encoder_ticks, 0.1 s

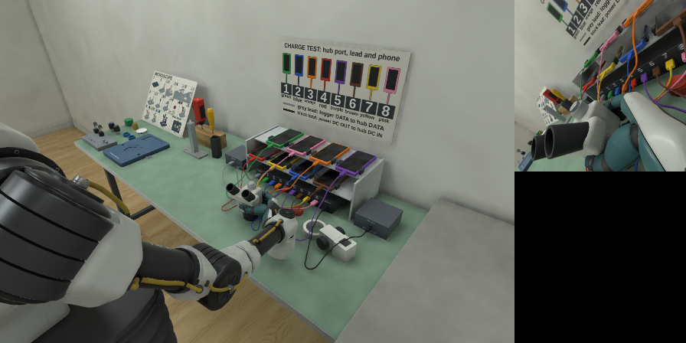R joints 33 -3 46 92 -48 -16, 609 38 823, 5 99 -10, 100 -5 0, 64, tips 12 10 125, 21 88 126, 4 89 125, -13 89 122, -28 83 109. Torso joints 359. Base. Camera -29 -479 1442, 68 51 -52, 58 -81 -4
2428,2018,2572,3100,1499,1867,64,12,10,125,21,88,126,4,89,125,-13,89,122,-28,83,109,359,0,0,2048

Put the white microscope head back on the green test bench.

2430,2015,2567,3101,1500,1865,49,18,46,117,21,67,124,5,76,124,-12,84,122,-28,83,109,359,0,0,2048
